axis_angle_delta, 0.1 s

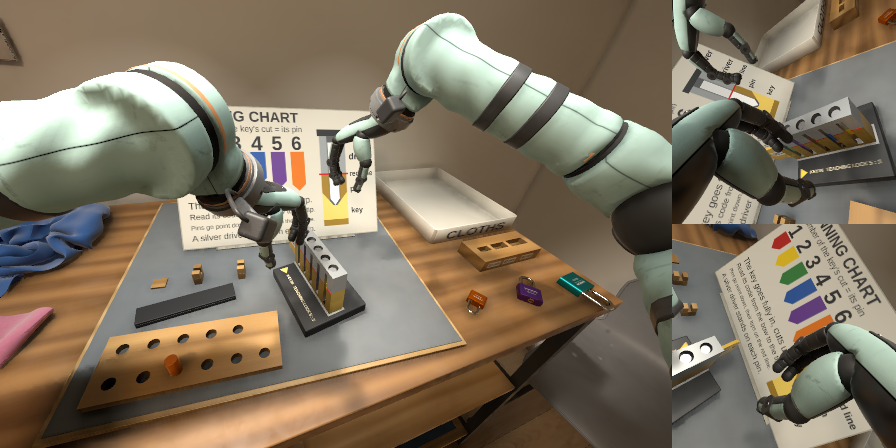R 632 -163 188, -10 1 -100, 84 54 -7, 27, tips 12 20 105, 18 59 105, 4 60 106. L 530 -48 144, 3 -4 -100, -72 69 -5, 43, tips 12 -12 105, 18 -67 106, 3 -68 106. Base. Head -16 17. Camera 257 -26 375, 78 -26 -57, -26 -96 9

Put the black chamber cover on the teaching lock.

right position: 0.0 0.0 0.0; gripper: 2.7; thumb: 0.0 0.0 0.0; index: 0.0 0.0 0.0; middle: 0.0 0.0 0.0
left position: 0.7 2.4 -1.4; rotation: 0.03 0.03 1.00 9.2; gripper: 4.3; thumb: 0.0 0.0 0.0; index: 0.0 0.0 0.0; middle: 0.0 0.0 0.0
base: 0.0 0.0 0.0
